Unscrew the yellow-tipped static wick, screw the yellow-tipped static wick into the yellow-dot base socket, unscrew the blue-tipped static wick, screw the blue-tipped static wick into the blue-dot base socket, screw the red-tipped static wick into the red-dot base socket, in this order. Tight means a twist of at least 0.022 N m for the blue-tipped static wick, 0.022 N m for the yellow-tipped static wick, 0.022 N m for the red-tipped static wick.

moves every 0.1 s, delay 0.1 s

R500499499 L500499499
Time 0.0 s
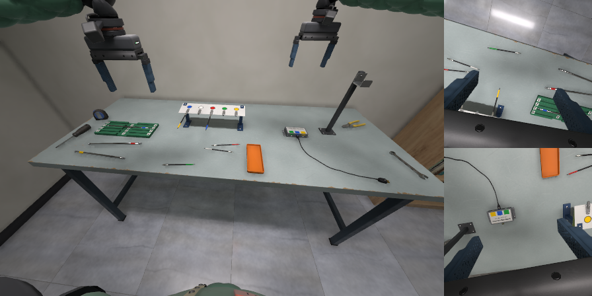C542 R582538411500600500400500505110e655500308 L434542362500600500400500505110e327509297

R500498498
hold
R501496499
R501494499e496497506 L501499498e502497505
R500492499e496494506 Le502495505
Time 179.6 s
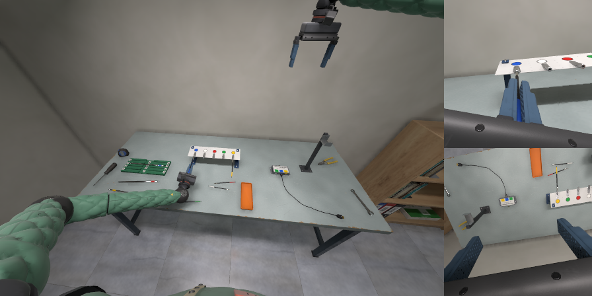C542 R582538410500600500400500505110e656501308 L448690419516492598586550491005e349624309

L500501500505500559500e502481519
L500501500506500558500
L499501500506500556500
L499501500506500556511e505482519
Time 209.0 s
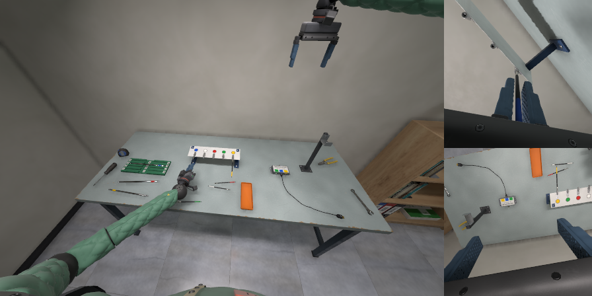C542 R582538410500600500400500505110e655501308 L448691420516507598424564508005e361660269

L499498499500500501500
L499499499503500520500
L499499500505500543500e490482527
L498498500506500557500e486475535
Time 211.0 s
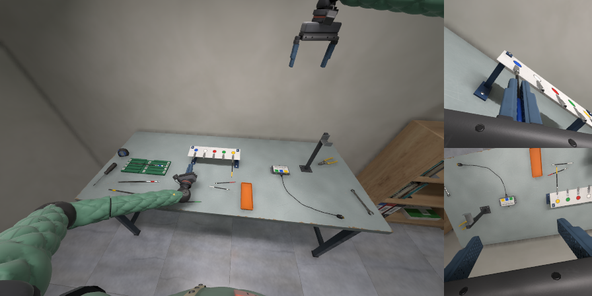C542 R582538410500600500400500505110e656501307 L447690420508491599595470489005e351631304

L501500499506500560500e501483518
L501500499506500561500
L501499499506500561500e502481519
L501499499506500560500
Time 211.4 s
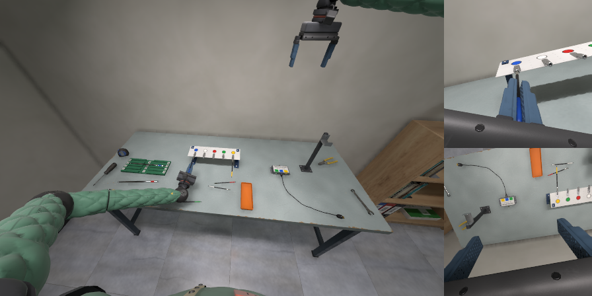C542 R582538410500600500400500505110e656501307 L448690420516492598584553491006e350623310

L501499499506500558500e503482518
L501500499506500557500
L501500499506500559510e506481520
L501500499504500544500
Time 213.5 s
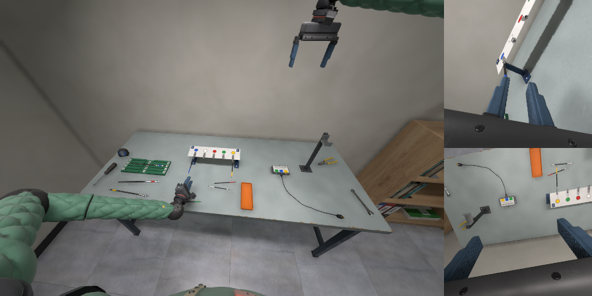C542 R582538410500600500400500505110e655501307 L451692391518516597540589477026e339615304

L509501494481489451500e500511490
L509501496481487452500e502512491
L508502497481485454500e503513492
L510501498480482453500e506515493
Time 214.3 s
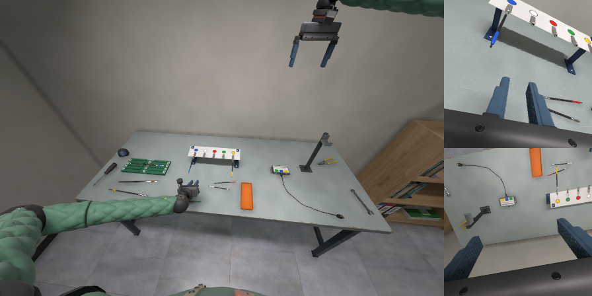C542 R582538410500600500400500505110e656501307 L459694389517546587594467499026e340626295

L514502500480473459500
L514502500480471461500e518523498
L515503500480469463500e521524500
L517503502478467464500
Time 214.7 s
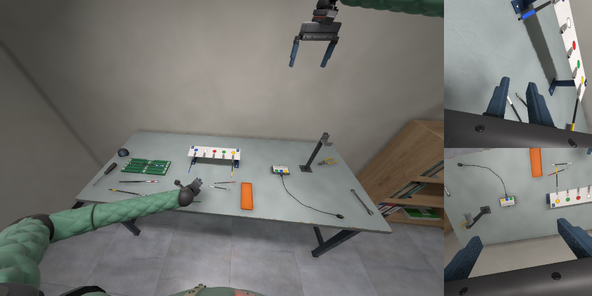C542 R582538410500600500400500505110e656501308 L464695389516559579560431540026e344633292

L520504503477467469500
L528506506472471479500
L538509509466478490500
L547510513463489500500
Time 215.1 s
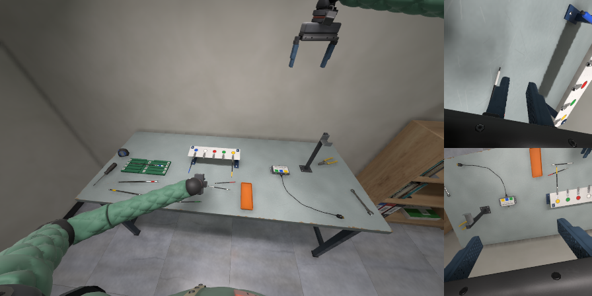C542 R582538410500600500400500505110e656501308 L474699391511581557497443582026e362646299

R500499499 L551512515462496505500
L548513518465500507500
L541514519470501506500
L527513517482501504500
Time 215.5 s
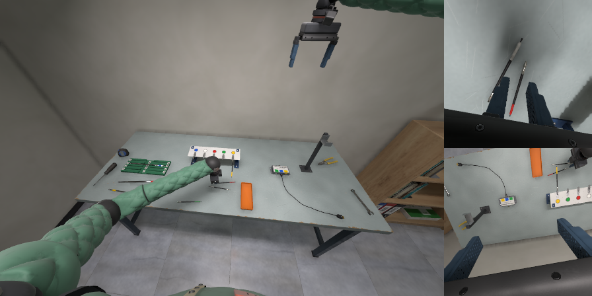C542 R582539410500600500400500505110e655501307 L494705398502599510493490599026e392647321

R496497496 L514512513
L503507507500500500500
R497497497 L499502502
R498498499
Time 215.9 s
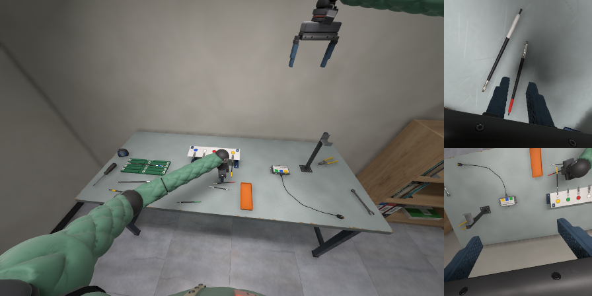C542 R581538409500600500400500505110e654501306 L499709403500600499494501600026e398647324

R499499500
hold
hold
hold
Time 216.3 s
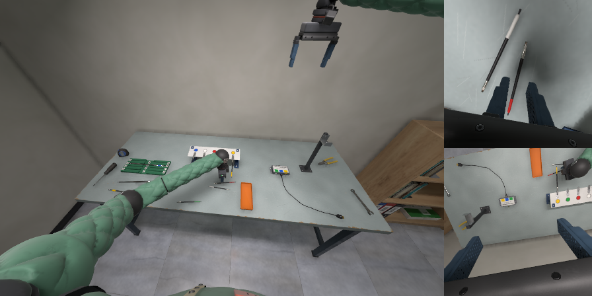C542 R581538410500600500400500505110e655501307 L499709403500600500494500600026e399647325

L498499499
hold
hold
hold
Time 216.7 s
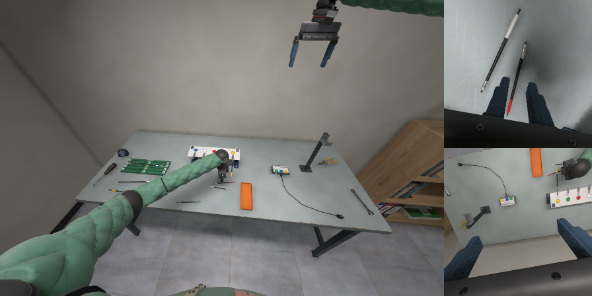C542 R581538409500600500400500505110e655501307 L499710403500600500494500600026e399647324

hold
L500507499
L500516499
L499520498
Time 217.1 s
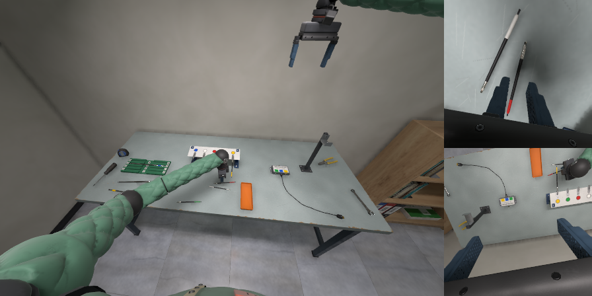C542 R581538409500600500400500505110e655501307 L499712403500600500494500600026e400648324

L499518499
L499514499
L499510499501500500496
L499506499
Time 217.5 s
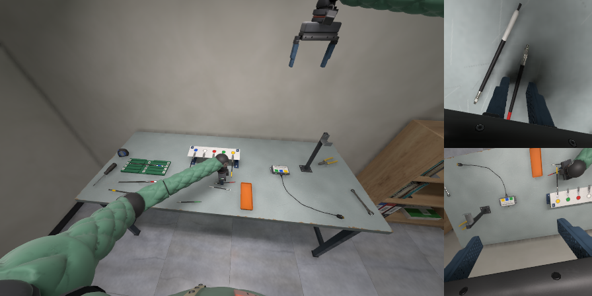C542 R581538409500600500400500505110e655501307 L499719403500600500494500600026e401650322

L499504499
hold
hold
hold
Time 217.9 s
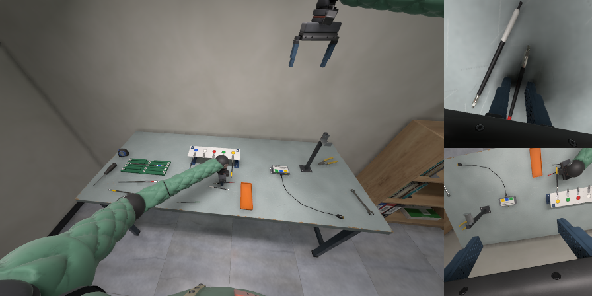C542 R581538410500600500400500505110e655501307 L499721403500600500494500600022e401650323

L499501500500500500478
hold
L499500500500500500509
hold
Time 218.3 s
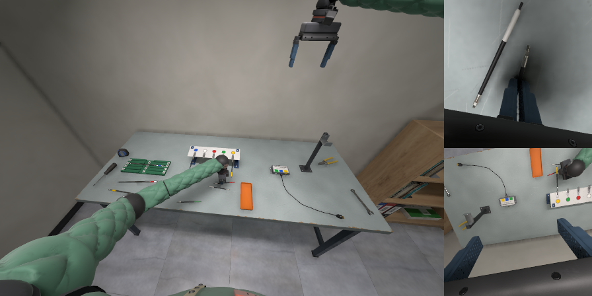C542 R581538410500600500400500505110e655501307 L499720403500600500494500600005e401650323

hold
hold
hold
L499498499500500500486
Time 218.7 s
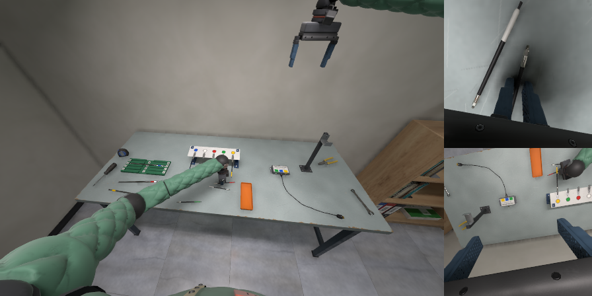C542 R581538409500600500400500505110e655501307 L499720403500600500494500600014e401650322

hold
hold
hold
hold
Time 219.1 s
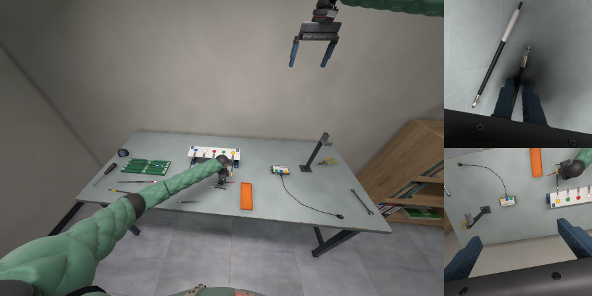C542 R581538409500600500400500505110e655501307 L499720403500600500494500600014e401650323

hold
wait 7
L499498498
hold
hold
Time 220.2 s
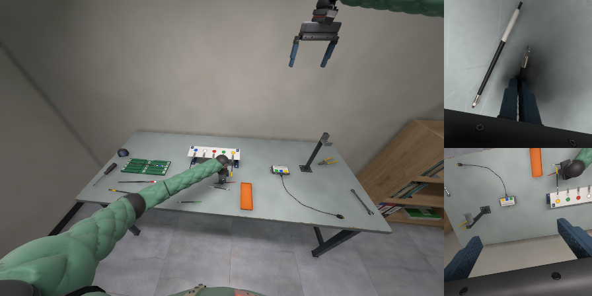C542 R581538409500600500400500505110e655501307 L499720403500600500494500600005e401650322

hold
L499499499500500500513
hold
hold
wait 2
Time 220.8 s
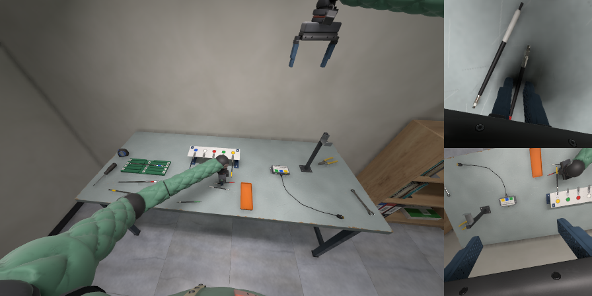C542 R581538409500600500400500505110e655501307 L499720403500600500494500600018e401650322

L499500499
L499501499500500499500
hold
hold
L499501499500500500482
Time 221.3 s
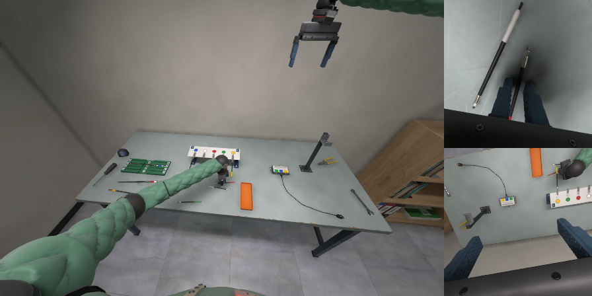C542 R581538410500600500400500505110e655501307 L499720403500600500494500600018e401650322

hold
hold
hold
hold
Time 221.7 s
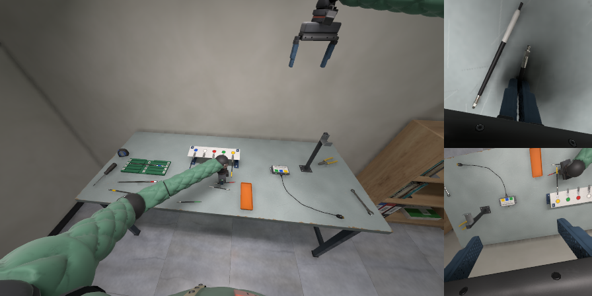C542 R581538410500600500400500505110e655501307 L499720403500600500494500600005e401650323

hold
L499491499
L498480499500501500500
L495467500500507500500
L492458501501516500500
L485455503502530499500
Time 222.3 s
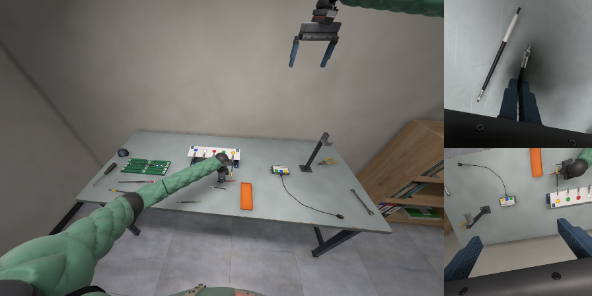C542 R581538410500600500400500505110e655501307 L498714403500600500498500600005e398648323

L479456505504542498500
L477464508508548496500
L478475508512549493500
L480484508513548488500
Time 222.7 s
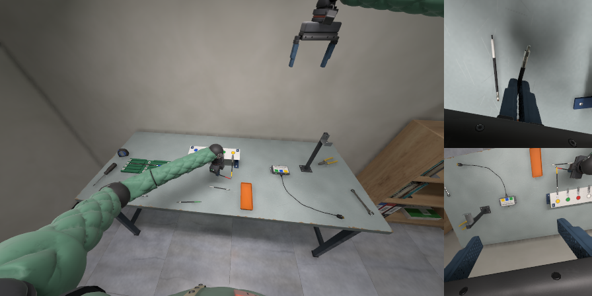C542 R581538409500600500400500505110e655501307 L491697405504600506549493587005e385637328

L483488508511546485500e464481492
L486492509509542484500e471480496
L489494509507538483500
L492496510505535483500
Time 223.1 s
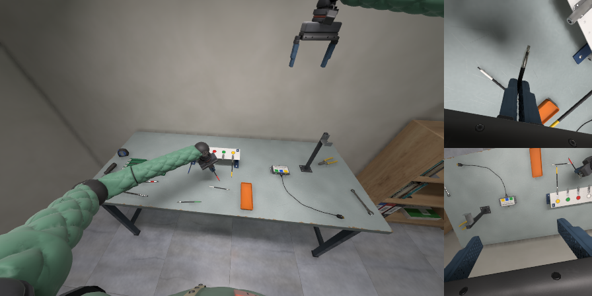C542 R582538409500600500400500505110e656501307 L484692410532594511589466531005e367626324

L493497512503533481500
L497497513501526483500
R500499498 L498498513500514489500
L500498510500505495500
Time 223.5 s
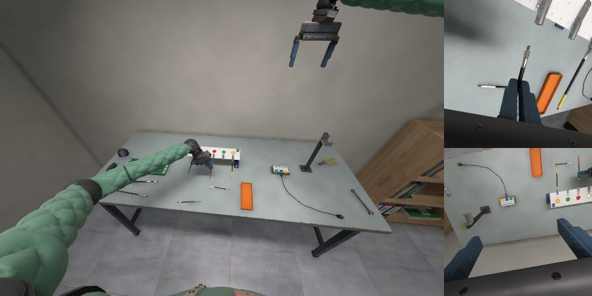C542 R582538410500600500400500505110e656501307 L482691415555583495583445492005e368627324

L499498505
hold
hold
R498498498
